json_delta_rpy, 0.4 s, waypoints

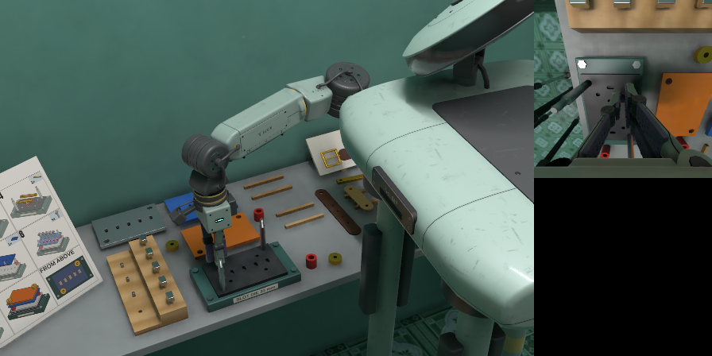R 438 353 848, -1 0 -100, 99 13 -1, 6. Base. Camera -632 519 1774, 80 -21 -57, -29 -96 -5

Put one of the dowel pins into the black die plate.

{"arm": {"position": {"x": 0.6, "y": -0.8, "z": -7.0}, "rotation": {"roll": 0.1, "pitch": 0.4, "yaw": 0.0}, "grip": 0.00}}
